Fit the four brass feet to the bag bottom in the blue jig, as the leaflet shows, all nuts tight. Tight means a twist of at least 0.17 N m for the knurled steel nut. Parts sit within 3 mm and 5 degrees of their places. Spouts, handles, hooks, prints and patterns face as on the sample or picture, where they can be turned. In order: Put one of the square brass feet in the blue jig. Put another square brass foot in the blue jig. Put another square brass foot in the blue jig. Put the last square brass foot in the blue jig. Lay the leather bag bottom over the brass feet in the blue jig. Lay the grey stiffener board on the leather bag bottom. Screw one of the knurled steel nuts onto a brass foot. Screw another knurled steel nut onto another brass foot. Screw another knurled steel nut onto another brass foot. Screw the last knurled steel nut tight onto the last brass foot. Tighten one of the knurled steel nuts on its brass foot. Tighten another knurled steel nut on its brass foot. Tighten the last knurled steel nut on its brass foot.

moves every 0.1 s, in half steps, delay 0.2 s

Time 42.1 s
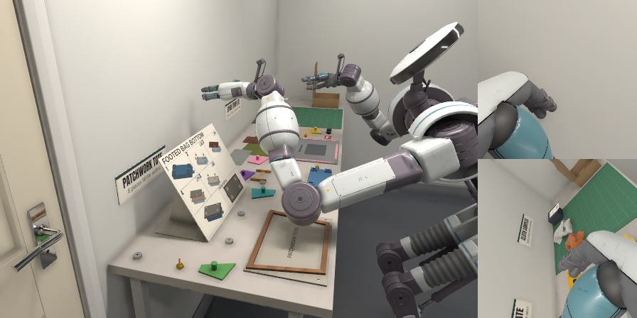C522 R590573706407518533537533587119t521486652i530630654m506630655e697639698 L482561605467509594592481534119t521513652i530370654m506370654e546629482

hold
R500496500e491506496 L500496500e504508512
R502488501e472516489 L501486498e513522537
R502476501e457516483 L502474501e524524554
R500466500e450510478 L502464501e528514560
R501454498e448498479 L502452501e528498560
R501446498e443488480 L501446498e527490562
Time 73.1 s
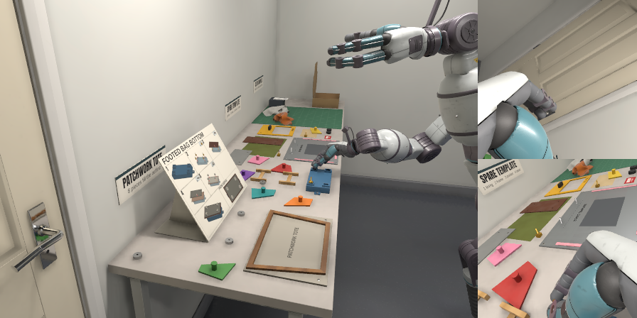C522 R585645602425566497505510599000t521548654i524570655m509554588e718639633 L559513456414509550548481586119t521514652i530370654m506370654e669607440

Rt500501500i500501500
Rt500499500
hold
Rt500498500i500501500
hold
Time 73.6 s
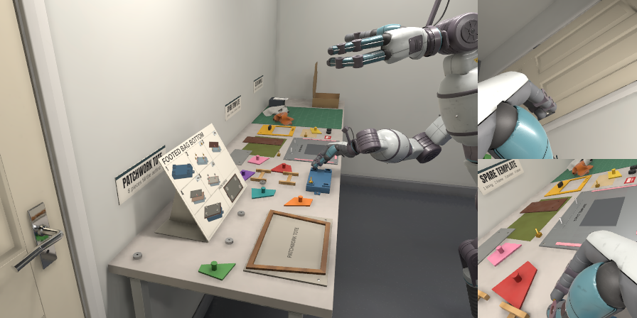C522 R585645602425566497505510599000t521548654i524571655m509554588e718639633 L559513456414509550548481586119t521514652i530370654m506370654e669607440

Rt500495500i499505500
Rt500492500i499507500m500500503
Ri499505500
Ri500502500m500500503
Rt501499500m500500502
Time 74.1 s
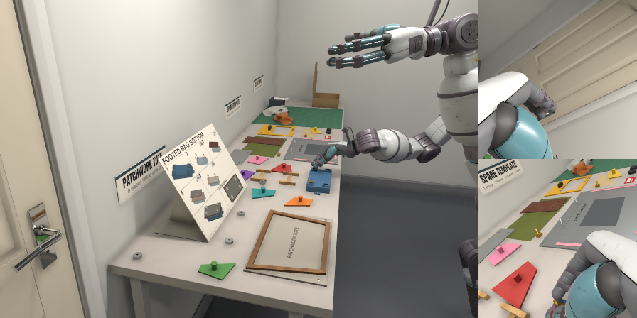C522 R585645602425566497505510599004t521541654i523577655m509554589e718639633 L559513456414509550548481586119t521514652i530370654m506370654e669607440

Rm500500502
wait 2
R508496501
R521490502
R531484504e517500517
R531478508500498500500
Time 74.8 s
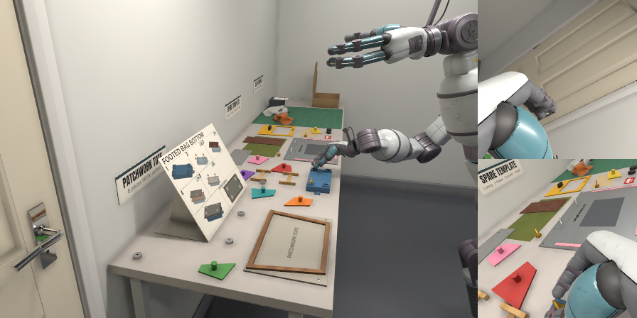C522 R586645602425566497505510599007t521539654i524578655m509554592e718639633 L559513456414509550548481586119t521514652i530370654m506370654e669607440

R518478524499492502500
R497484551499484502500
R476490577500476500500e526464586
R460490601499466502500e528444608
R453488613499460502500e535432619
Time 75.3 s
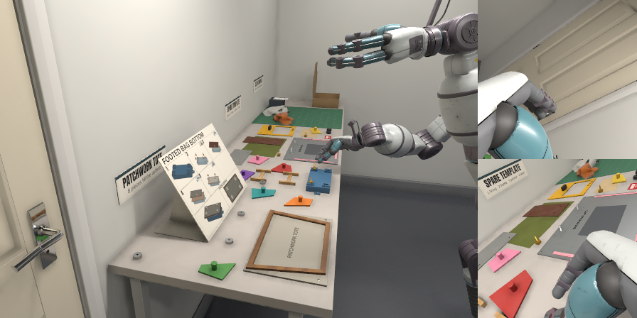C522 R590640609425565491497510599007t521539654i524578655m509554592e724638641 L559513456414509550548481586119t521514652i530370654m506370654e669607440

R454486617499458502500e536422617
R454486617499456504500e530414609
R451490618499456504500e525408600
R451498618497456503500e512404591
R451502618497456503500
